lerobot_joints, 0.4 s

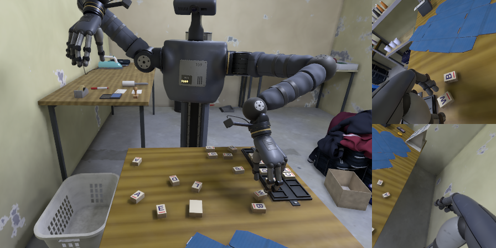R joints -7 132 31 112 111 -61 43, 478 -274 367, 0 0 -100, 100 0 0, 96, tips 15 -12 123, 21 106 124, 4 106 125, -13 107 122, -28 104 102. L joints 99 50 -116 108 50 -72 100, 568 271 48, -1 0 -100, -87 -49 0, 42, tips 14 -18 125, 24 -75 126, 6 -75 126, -10 -40 66, -22 -40 59. Torso joints 646. Base. Camera 1180 111 465, -92 -12 -38, -14 99 3
{"right_j1.pos": -7.3, "right_j2.pos": 132.1, "right_j3.pos": 30.5, "right_j4.pos": 112.4, "right_j5.pos": 111.2, "right_j6.pos": -60.6, "right_j7.pos": 43.3, "right_grip.pos": 100, "right_thumb_x.pos": 15.0, "right_thumb_y.pos": -12.0, "right_thumb_z.pos": 123.1, "right_index_x.pos": 21.1, "right_index_y.pos": 105.6, "right_index_z.pos": 124.2, "right_middle_x.pos": 4.0, "right_middle_y.pos": 106.3, "right_middle_z.pos": 125.3, "right_ring_x.pos": -12.5, "right_ring_y.pos": 106.7, "right_ring_z.pos": 121.6, "right_little_x.pos": -28.1, "right_little_y.pos": 104.4, "right_little_z.pos": 102.2, "left_j1.pos": 98.7, "left_j2.pos": 49.7, "left_j3.pos": -116.2, "left_j4.pos": 107.9, "left_j5.pos": 50.4, "left_j6.pos": -71.9, "left_j7.pos": 99.8, "left_grip.pos": 44, "left_thumb_x.pos": 14.4, "left_thumb_y.pos": -18.0, "left_thumb_z.pos": 124.7, "left_index_x.pos": 23.6, "left_index_y.pos": -75.4, "left_index_z.pos": 125.9, "left_middle_x.pos": 6.0, "left_middle_y.pos": -75.4, "left_middle_z.pos": 125.7, "left_ring_x.pos": -10.0, "left_ring_y.pos": -40.2, "left_ring_z.pos": 66.0, "left_little_x.pos": -21.6, "left_little_y.pos": -39.6, "left_little_z.pos": 58.9, "t1.pos": 645.6, "forward.pos": 0.0, "left.pos": 0.0, "turn_left.pos": 0.0}

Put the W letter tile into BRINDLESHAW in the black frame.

{"right_j1.pos": -7.3, "right_j2.pos": 132.1, "right_j3.pos": 30.5, "right_j4.pos": 112.5, "right_j5.pos": 111.3, "right_j6.pos": -60.6, "right_j7.pos": 43.3, "right_grip.pos": 100, "right_thumb_x.pos": 14.9, "right_thumb_y.pos": -12.0, "right_thumb_z.pos": 123.1, "right_index_x.pos": 21.1, "right_index_y.pos": 105.6, "right_index_z.pos": 124.3, "right_middle_x.pos": 3.9, "right_middle_y.pos": 106.3, "right_middle_z.pos": 125.3, "right_ring_x.pos": -12.6, "right_ring_y.pos": 106.7, "right_ring_z.pos": 121.6, "right_little_x.pos": -28.2, "right_little_y.pos": 104.3, "right_little_z.pos": 102.2, "left_j1.pos": 97.1, "left_j2.pos": 47.8, "left_j3.pos": -115.8, "left_j4.pos": 105.2, "left_j5.pos": 50.0, "left_j6.pos": -71.7, "left_j7.pos": 101.4, "left_grip.pos": 45, "left_thumb_x.pos": 14.5, "left_thumb_y.pos": -18.0, "left_thumb_z.pos": 124.7, "left_index_x.pos": 23.6, "left_index_y.pos": -75.5, "left_index_z.pos": 125.9, "left_middle_x.pos": 6.0, "left_middle_y.pos": -75.5, "left_middle_z.pos": 125.7, "left_ring_x.pos": -10.1, "left_ring_y.pos": -40.1, "left_ring_z.pos": 65.6, "left_little_x.pos": -21.2, "left_little_y.pos": -39.7, "left_little_z.pos": 58.4, "t1.pos": 645.7, "forward.pos": 0.0, "left.pos": 0.0, "turn_left.pos": 0.0}
